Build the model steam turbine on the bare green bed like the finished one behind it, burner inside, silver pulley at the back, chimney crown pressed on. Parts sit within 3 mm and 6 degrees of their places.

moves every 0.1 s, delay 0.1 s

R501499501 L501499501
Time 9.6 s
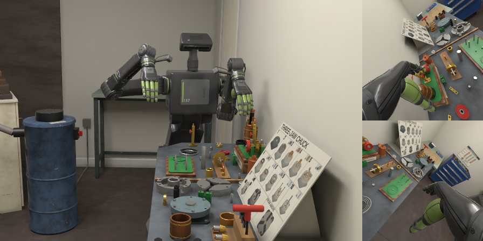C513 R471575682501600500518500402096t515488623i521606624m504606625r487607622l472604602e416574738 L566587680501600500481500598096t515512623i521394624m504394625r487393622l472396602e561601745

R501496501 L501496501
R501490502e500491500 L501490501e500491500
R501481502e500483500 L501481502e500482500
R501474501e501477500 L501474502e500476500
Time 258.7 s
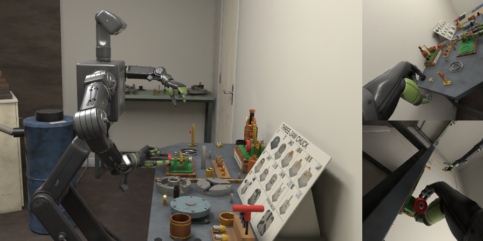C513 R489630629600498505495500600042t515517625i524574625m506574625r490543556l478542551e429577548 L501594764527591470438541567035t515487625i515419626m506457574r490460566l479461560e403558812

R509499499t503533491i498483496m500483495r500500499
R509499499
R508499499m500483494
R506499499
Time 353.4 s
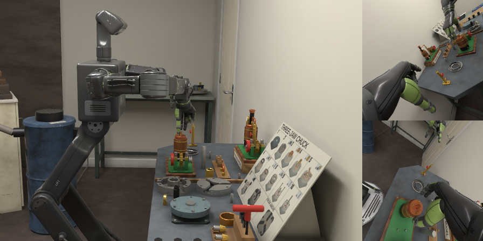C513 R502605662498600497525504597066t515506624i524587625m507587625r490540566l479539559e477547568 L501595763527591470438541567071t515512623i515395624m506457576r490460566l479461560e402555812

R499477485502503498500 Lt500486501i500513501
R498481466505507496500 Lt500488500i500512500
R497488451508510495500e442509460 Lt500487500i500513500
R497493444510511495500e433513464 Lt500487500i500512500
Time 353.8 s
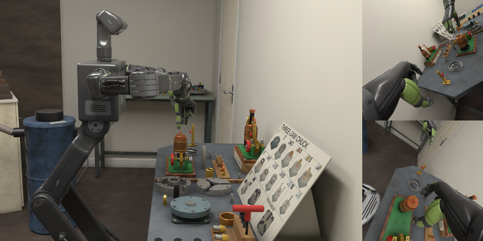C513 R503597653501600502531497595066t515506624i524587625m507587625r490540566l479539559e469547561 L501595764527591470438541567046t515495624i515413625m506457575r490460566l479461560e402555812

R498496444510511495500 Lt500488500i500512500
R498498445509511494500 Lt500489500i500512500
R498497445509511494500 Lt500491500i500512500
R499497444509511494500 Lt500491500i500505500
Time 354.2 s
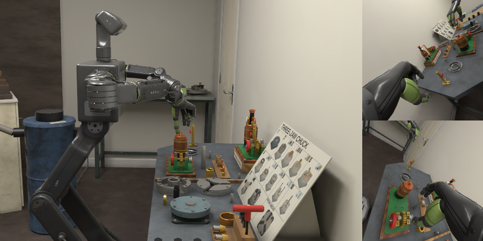C513 R503596629511598516545481587066t515506624i524587625m507587625r490540566l479539559e439554547 L500595763527591470438541567024t515481624i515427625m506457575r490460566l479461560e402555811

R499498445509510495500 L500494500t500492500i500505500
R499498449509510495500 L502483499t500499499i500504499
R500498456507509495500 L510482493500496502500t501496499i501510498m500500498r500500498l500500498
R500499464505507496500 L524493484500489504500t500499500i500502500m500499500r499500500l500500499
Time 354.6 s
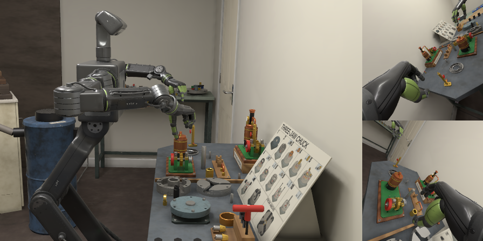C513 R503594607522594527556465575066t515506624i524587625m507587625r490540566l479539559e414558546 L501591763527591470437540567014t515474624i515434625m506457574r490460566l479461560e402555812

R501499473504505497500 L535505478500485506500t500494499i500503499m500500499r500500499
R501499482503504499500 L539512475500484506500t500499501i499497501m500500501r500500501l500500501
R501500490 L539515474499483506500t500499500i500502500
L539516473499483506500t500502501i500497501
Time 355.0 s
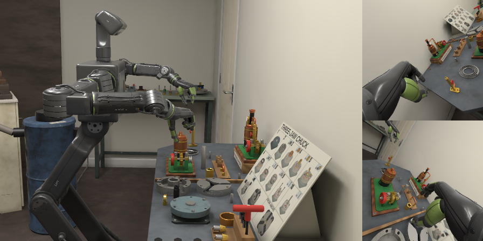C513 R503594597527591530560459569066t515506624i524587625m507587625r490540566l479539559e405560547 L515593754525594476421534552009t515471624i515436625m506457574r490460565l479461559e416554814

R500499500500500499500 L539516474500483506500t500501500i500499500
L539515475500482506500e556511489
L539516475500482506500e556510484
Re499502500 L539516475500482506500t500499500
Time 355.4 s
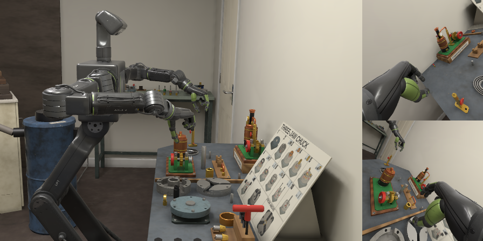C513 R504594596528591530560459569066t515506624i524587625m507587625r490540566l479539559e405560547 L532600744521596481408526529011t515472624i516435625m506457574r490460566l478461559e440560811

L539517475499482506500
L539516476498482505500
L538515477497482505500
L538516477497483505500
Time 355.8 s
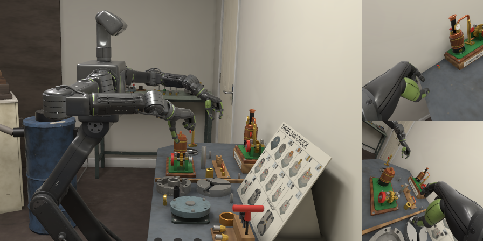C513 R504594596528591530560459569066t515506624i524587625m507587625r490540566l479539559e405561547 L550607734518597483402519504010t515471624i516435625m506457574r490460566l478461559e463565801

L538517477497483505500e539509462
L538517477496482504500e536509459
L538516478496482504500e533509456
L537517478496483505500e531509452
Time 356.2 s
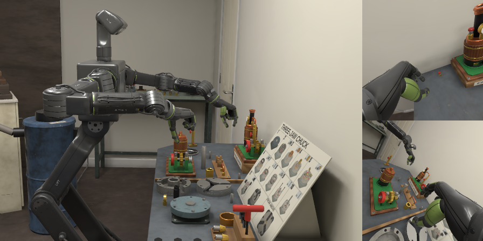C513 R504594596528591530560459569066t515506624i524587625m507587625r490540566l479539559e405560547 L567615724515597481403511478010t515471624i516435625m506457574r490460566l478461559e480570785

L536514479497484504500e528506450
L534513480497484504500e523504449
L527514484497487503500
L520515489498490502500
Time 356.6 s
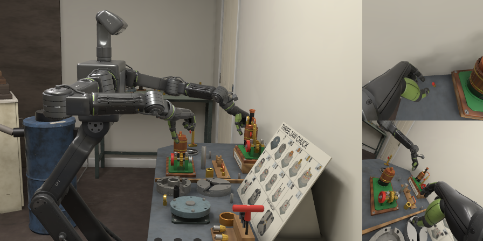C513 R504594596528591530560459569066t515506624i524587625m507587625r490540566l479539559e405560547 L582621715513597479411502455010t515471624i516435625m506457574r490460566l478461559e492573765

L511516495499494501500
L504512499
L500507501
hold
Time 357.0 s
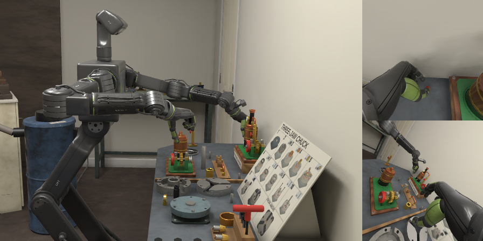C513 R504594596528591530560459569066t515506624i524587625m507587625r490540566l479539559e405560547 L587628712513597478414500449010t515471624i516435625m506457574r490460566l478461559e495575754

L499500501
hold
hold
R499499501
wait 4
R499498503 L499498503
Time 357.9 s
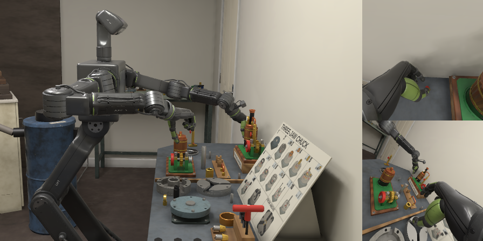C513 R504594596528591530560459569066t515506624i524587625m507587625r490540566l479539559e405560547 L587628712513597479414501449010t515471624i516435625m506457574r490460566l478461559e495576754

hold
R499499503
L499499502
hold
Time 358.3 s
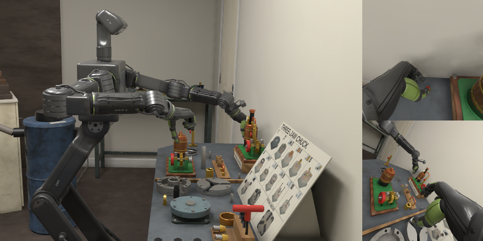C513 R504594597528591530560459569066t515506624i524587625m507587625r490540566l479539559e405560547 L587628713513597479414501449010t515471624i516435625m506457574r490460566l478461559e495576754

L499500501
L499505501
L499513501500499500500
L499517501
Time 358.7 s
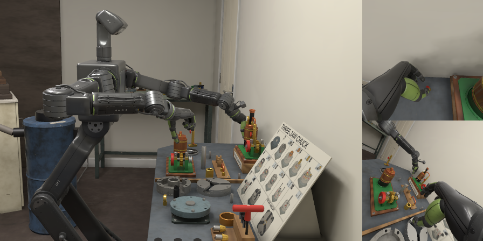C513 R504594597528591530560459569066t515506624i524587625m507587625r490540566l479539559e405560547 L587630713513597479414501449010t515471624i516435625m506457574r490460566l478461559e495576754

L499516501
L499512501
L499508501
L499504501
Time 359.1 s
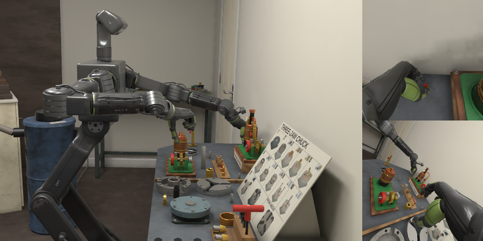C513 R504594597528591530560459569066t515506624i524587625m507587625r490540566l479539559e405560547 L587636713513597479414500448010t515471624i516435625m506457574r490460566l478461559e495580752

hold
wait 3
L499498501t500496500i500503500
L499498500
Lt500496500i500503500
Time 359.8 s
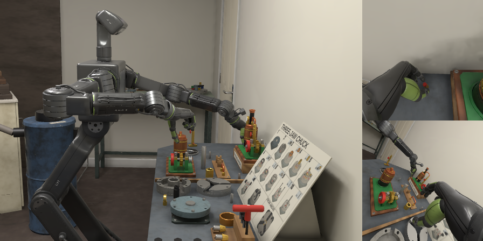C513 R504594597528591530560459569066t515506624i524587625m507587625r490540566l479539559e405560547 L587637713513597479414501448009t515470624i516436625m506457574r490460566l478461559e494580752

Lt500496500i500504500
Lt500496500
Lt500496500i500504500
Lt500500499i500501500
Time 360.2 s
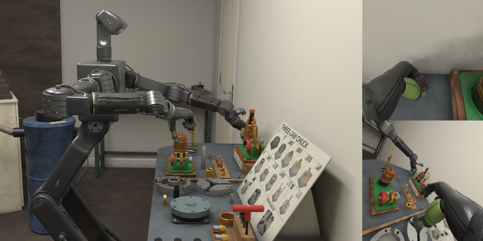C513 R504594597528591530560459569066t515506624i524587625m507587625r490540566l479539559e405560547 L587637713513597479414501448002t515466624i516440625m506457574r490460566l478461559e494580752

Lt500496498i501505498m500500499r500500499l500500499
Lt500494498i501507498m500500497r500500497l501500497
Li501506498
Lm500500497r500500497
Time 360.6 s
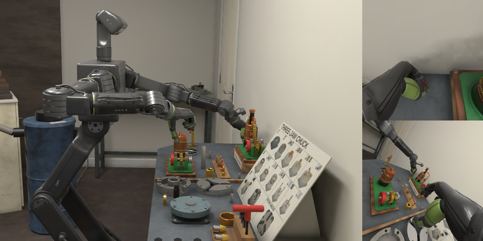C513 R504594597528591530560459569066t515506624i524587625m507587625r490540566l479539559e405560547 L587637713513597479414501448001t515465624i516442625m506457573r490460565l478461558e494580752

Lt501493498m500500497r500500497l500500498
Lm500500497l500500498
Lm500500497r500500497l500500498
Lm500500497l501499498
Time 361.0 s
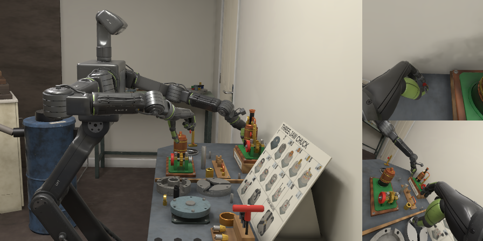C513 R504594597528591530560459569066t515506624i524587625m507587625r490540566l479539559e405560547 L587637713513597479414501448001t515465624i516442625m506456570r490460561l479461555e494580752

hold
L499497501m500500497r500499498l500499498
L498488500
L494477499500501500500
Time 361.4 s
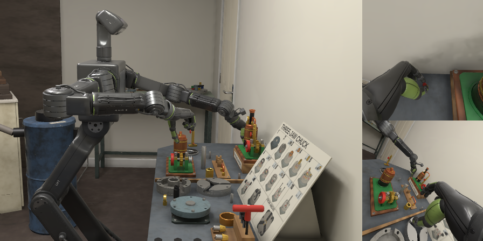C513 R504594597528591530560459569066t515506624i524587625m507587625r490540566l479539559e405560547 L587637713513597479414501448001t515464624i516441625m506456567r490460559l479460553e494580752

L482472492500503500500m500499499r500499499l500499499e499488517
L469473485500506500500e497489522
R498498501 L459477481500507500500e495493523
L456479479499508500500
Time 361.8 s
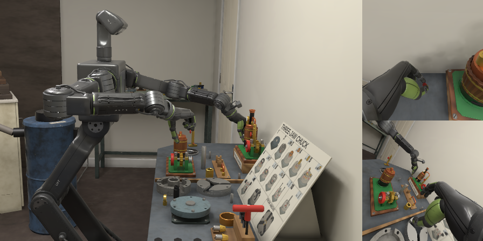C513 R504594597528591530560459569066t515506624i524587625m507587625r490540566l479539559e405560547 L580627709513597478412501452001t515464624i516441625m506456565r490459557l478459552e494576759

L455481478499508501500
L455481477500508501500
L454481477500508501500
L454481477500508500500e499493506
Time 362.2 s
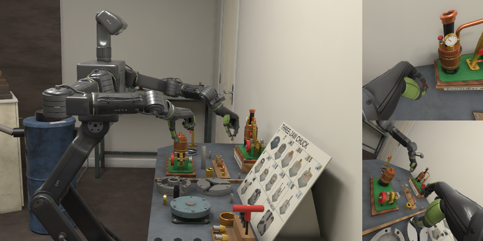C513 R504594597528591530560459569066t515506624i524587625m507587625r490540566l479539559e405560547 L561619699510597477407501462001t515464624i516441625m506455565r490459557l478458552e491575766

L455481478500508500500
L455481478500508501500
L454481477499509501500
L455481477499508501500e505494492
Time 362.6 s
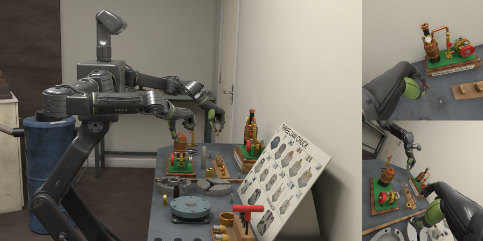C513 R504594597528591530560459569066t515506624i524587625m507587625r490540566l479539559e405560547 L542611689508597476404501473001t515464624i516441625m506455565r490459557l478458552e491573767

L455481478500508501500e507491487
L455481478500508501500e507493485
L455481478500508500500e508493482
L455482478500508500500e509492479
